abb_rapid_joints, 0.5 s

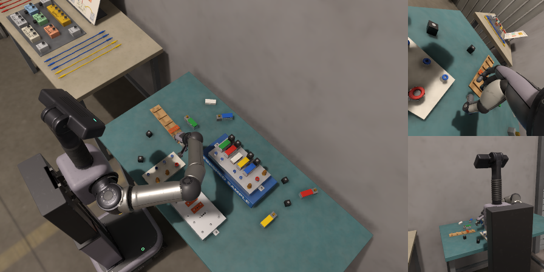R joints 101 35 62 94 -48 -42 -58, 471 3 920, -1 0 -100, -5 100 0, 22, tips 13 16 91, 14 63 91, 6 37 62, -8 34 55. Torso joints 799. Base. Camera 66 -663 2323, 33 39 -86, 81 -59 4
MoveAbsJ [101.0,35.0,61.6,94.1,-48.1,-42.5,-57.8], vmax, fine, tool0;
g_MoveTo 21.7;
Set_thumb [13.3,15.6,90.6];
Set_index [13.6,63.2,91.3];
Set_middle [5.6,36.8,62.1];
Set_ring [-8.0,33.6,55.1];
Set_torso [798.6];
Set_base [0.0,0.0,0.0];

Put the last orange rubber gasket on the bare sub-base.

MoveAbsJ [93.3,8.9,64.7,67.2,-44.0,-42.5,-56.2], vmax, fine, tool0;
Set_thumb [13.3,15.8,90.5];
Set_index [13.2,63.3,91.0];
Set_middle [5.6,36.8,62.2];
Set_ring [-8.1,33.6,55.2];
Set_base [-0.1,0.0,0.0];
